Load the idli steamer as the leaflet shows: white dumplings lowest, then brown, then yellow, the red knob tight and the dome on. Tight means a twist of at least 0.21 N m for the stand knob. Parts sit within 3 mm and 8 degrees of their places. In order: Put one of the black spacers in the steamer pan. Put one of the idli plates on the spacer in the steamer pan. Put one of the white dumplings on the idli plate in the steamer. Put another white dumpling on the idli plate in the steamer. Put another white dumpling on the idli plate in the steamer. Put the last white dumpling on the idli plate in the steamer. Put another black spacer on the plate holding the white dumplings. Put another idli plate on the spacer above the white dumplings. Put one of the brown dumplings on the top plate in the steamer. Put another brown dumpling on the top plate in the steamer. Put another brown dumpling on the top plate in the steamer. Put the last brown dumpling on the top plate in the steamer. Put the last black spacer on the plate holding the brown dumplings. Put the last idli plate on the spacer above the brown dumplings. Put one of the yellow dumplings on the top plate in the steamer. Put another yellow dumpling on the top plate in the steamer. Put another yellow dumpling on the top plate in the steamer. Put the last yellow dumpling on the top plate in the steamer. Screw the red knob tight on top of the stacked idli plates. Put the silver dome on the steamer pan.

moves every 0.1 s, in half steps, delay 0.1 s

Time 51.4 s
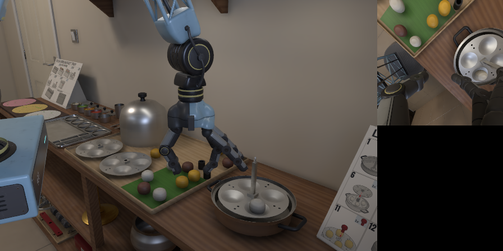C520 R495589425501600500600499501053t500461676i530625657m500537678r470624657e445418397

R426568563500476502500
R430570560500478500500
R440568549500480500500
R450556541502482500500
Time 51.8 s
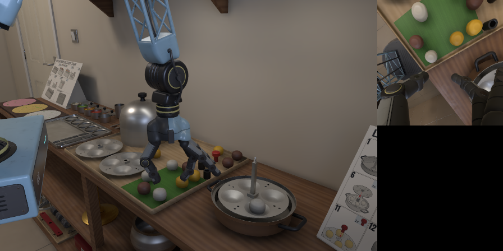C520 R480602438500600499598500518053t500461676i530625657m500537678r470624657e450423411

R465540527502488501500
R477524516502492501500
R490510509
R497502503
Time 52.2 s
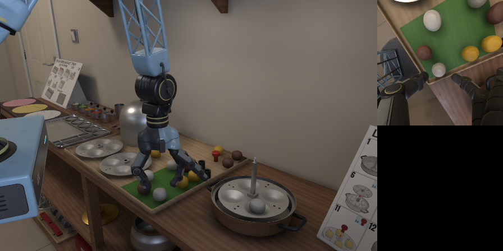C520 R474610443500600500597500525053t500461676i530625657m500537678r470624657e453429421

R500500500
hold
hold
R500508500t500503500m500497500
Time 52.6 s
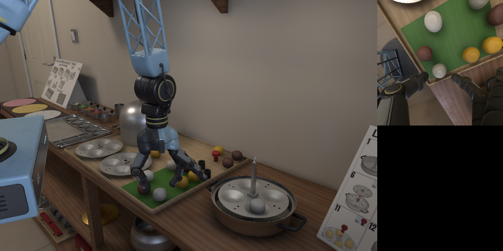C520 R474610443500600500597500525053t500461676i530625657m500537678r470624657e453429421

R498518500t500505500m500495500
R498528500
R498528500t500505500m500496500
R498522500500500498500t500505500m500496500
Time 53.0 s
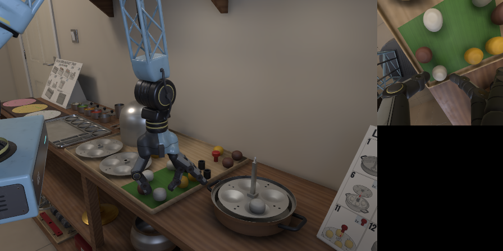C520 R473614443500600500597500525044t500465676i530625657m500532678r470624657e456432424

R500514500t500505500m500496500
R500506500t500505500m500496500
Rt500505500m500496500
Rt500501500m500496500
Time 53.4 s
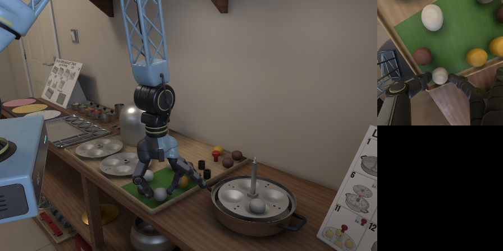C520 R473616443500600500597500525035t500470676i530625657m500529678r470624657e457434427

R500498500t500502499m500497499r500500501
R500486500t500504499i500496503m500493498r500495504
R502470501i500492506r500493506
R516444508500504500500t500505499i500493506r500492506
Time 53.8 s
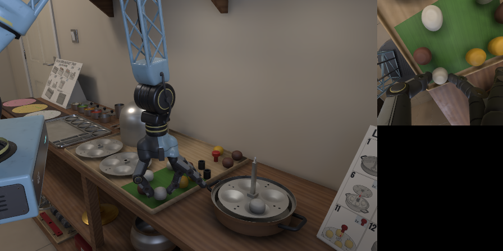C520 R474615443501600500597499525033t500471676i530622659m500527678r470621659e456433426

R537430518500508500500t500505499i500492506m500493499r500492506
R565436530500512500500i500492506r500492506
R585454538500514502500t500505499i500492505r500492505
R600476540499516502500i500492505m500493498r500492505e530514489
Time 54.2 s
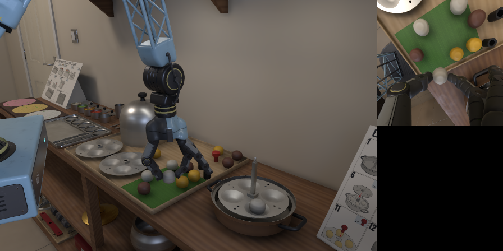C520 R485602448500600500598500518031t500472676i530611668m500526678r470610668e451426417

R607488534500518500500t500506499i500492505r500492505e541524499
R608496522500518500500i500492504m500492498r500493504e546528502
R609496509500518498500e545526498
R609498493500518498500e545526491
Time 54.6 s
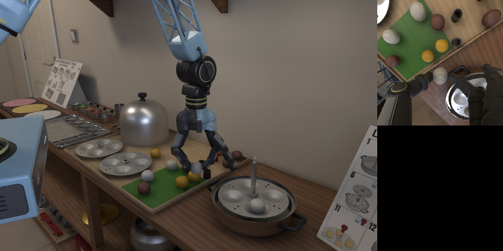C520 R503600453499600500600501508030t500473676i530602673m500526678r470602672e457430417

R608496481501518498500e544524488
R605496467502518500500e543524482
R600496460500518500500e542524478
R586498457500516498500e536520479
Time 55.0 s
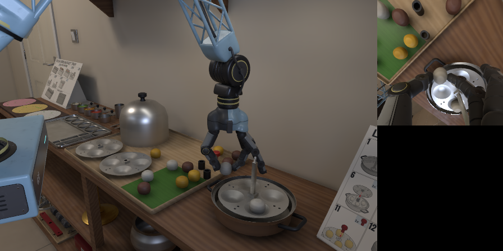C520 R527599448499600500600501493029t500473676i530600673m500525678r470601673e469437413

R571498463500512498500
R547498473500508498500
R529498483
R513500493501502498500
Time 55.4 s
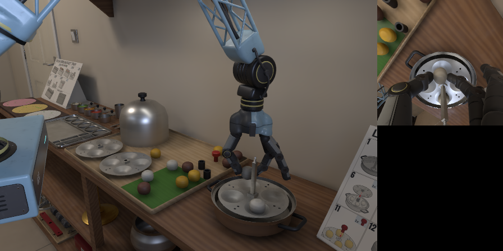C520 R538599442500600500599500487029t500473676i530600673m500525678r470601673e473439411

R503500497
hold
hold
R500500500
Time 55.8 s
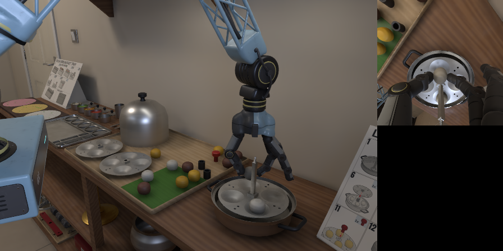C520 R539599442500600500599500486029t500473676i530600673m500525678r470601673e474439410

R500506500
R498516499
R496526501
R498534500
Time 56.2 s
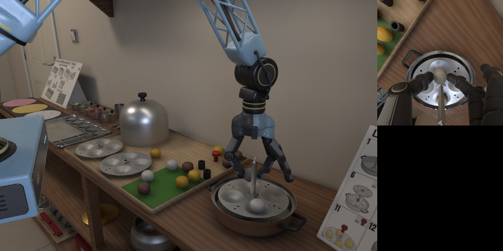C520 R538601442501600500599500486028t500473676i530600673m500525678r470601673e474440410

R500530500
R500522498
R500512498
hold
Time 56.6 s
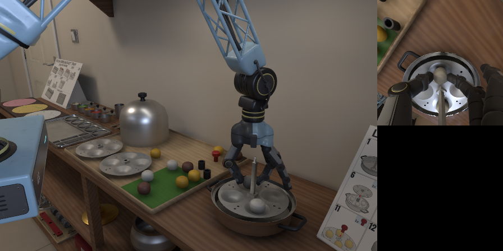C520 R538607442500600500599500486028t500473676i530600673m500525678r470601673e477443412

R500500500
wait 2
Rt500503499m500495498r500499501
R500498500t500501500m500498500r500499500
Rt500499500m500501500r500500499
Rr500501499
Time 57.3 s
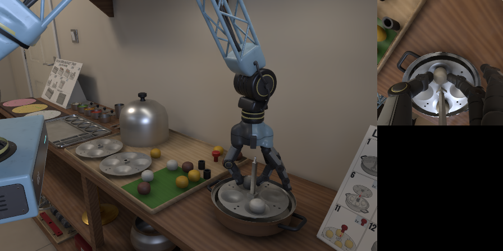C520 R538607442501600500599499486029t500473676i530600673m500525678r470601673e478443412

Rt500499500m500501500r500501500
R500496500t500499500m500501500
R500484500t500497500m500503500
R497466503t500493500i500508496m500506500r500507496
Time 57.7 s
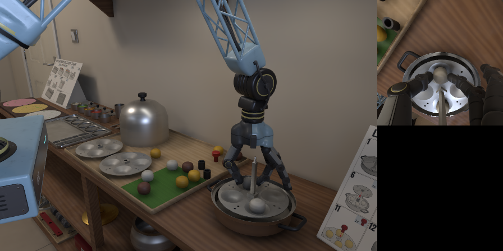C520 R538606442501600500599499486033t500471676i530600673m500527678r470601673e477443412

R479446515500492500500t500490500i500514492m500509500r500514491
R458436532500484500500t500491500i500515490m500508500r500516490
R435454554500474500500i500514490r500513491
R416480569499468502500i500511492r500510493
